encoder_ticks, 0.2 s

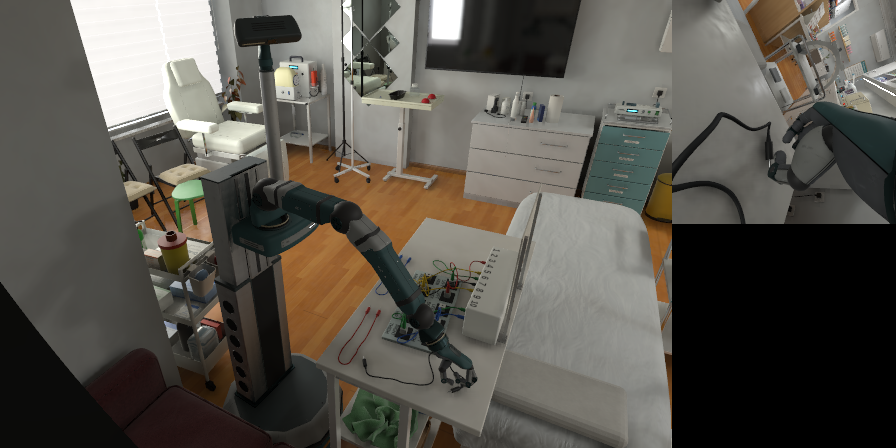R joints 5 80 57 -1 -27, 802 -71 873, 14 -29 -95, 96 27 6, 7, tips 18 31 107, 18 63 108, 6 44 73. Torso joints 796. Base. Camera 1026 -962 1915, -51 71 -49, 82 57 -3
2109,2957,2696,2038,1741,7,18,31,107,18,63,108,6,44,73,796,0,0,2048

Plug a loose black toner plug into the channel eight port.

2113,2970,2678,2049,1939,8,18,30,107,18,64,108,7,44,74,796,0,0,2048
